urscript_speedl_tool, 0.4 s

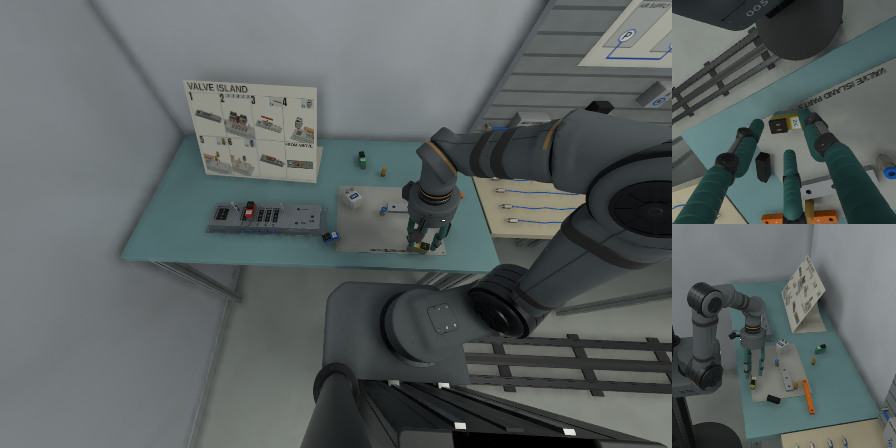R 244 567 270, 20 98 -7, -96 18 -21, 50. Base. Camera 645, 0 87 49, 100 0 0

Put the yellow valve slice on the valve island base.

speedl(in_tool([-0.002, 0.009, 0.044, 0.00, 0.00, 0.00]), a=5)
rq_move(156)
set_base([0.000, 0.000, 0.000])
